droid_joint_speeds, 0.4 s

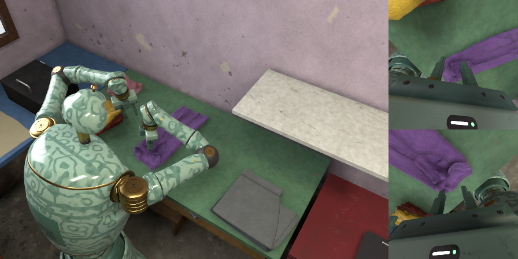R joints 101 22 -73 119 -127 119 95, 410 -23 127, -1 15 -99, -63 -77 -11, 39. L joints 116 44 -84 120 -119 111 97, 472 146 158, 13 -9 -99, 82 -55 16, 38. Torso joints 194. Base. Camera -298 -815 1296, 55 42 -72, 61 -80 0

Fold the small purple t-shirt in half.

[-0.12, 0.12, 0.07, 0.15, -0.11, 0.10, 0.58, 0.64, -0.20, -0.16, 0.10, 0.12, -0.04, 0.00, 0.73, 0.66, 0.000, 0.000, 0.000, 0.000]
